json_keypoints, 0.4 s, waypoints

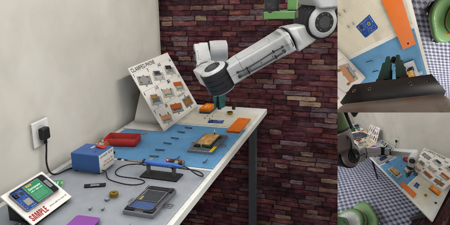R 708 -164 934, 1 -1 -100, -96 29 -1, 15. Base. Camera 195 1702 1448, 35 -90 -27, -93 -36 -4
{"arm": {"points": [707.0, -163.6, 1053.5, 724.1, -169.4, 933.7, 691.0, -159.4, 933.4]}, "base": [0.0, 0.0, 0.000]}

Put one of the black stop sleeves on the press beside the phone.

{"arm": {"points": [701.5, -74.6, 1034.8, 711.8, -75.6, 914.8, 691.5, -74.2, 914.7]}}
